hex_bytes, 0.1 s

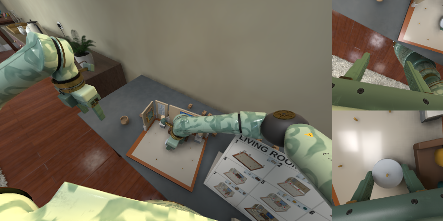R 25 601 292, -21 97 10, 43 0 90, 56. L -264 328 276, 0 100 0, 92 0 -40, 70. Base. Head 12 49. Camera 648, 0 75 66, 100 0 0

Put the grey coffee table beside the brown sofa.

7F87FD81C80080080095D8008008008008008005C8800800800800800
